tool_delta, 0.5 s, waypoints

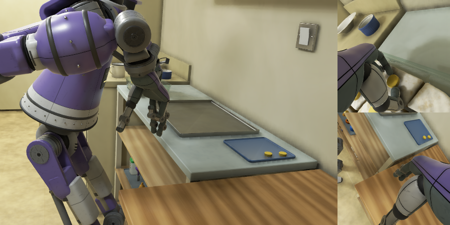R -46 263 734, -17 97 -20, 64 26 72, 96, tips 15 -12 123, 23 106 124, 6 106 125, -10 40 66. L -33 410 1832, 0 100 0, -19 0 -98, 16, tips 17 -25 107, 18 -67 107, 7 -44 64, -10 -42 57. Base. Camera 441, 2 29 96, 100 -7 0

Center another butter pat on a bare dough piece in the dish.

R500500500t500500500i499500500m500500500r500500500 L502502472500500500501t499501500i500499500m500501506r500501505
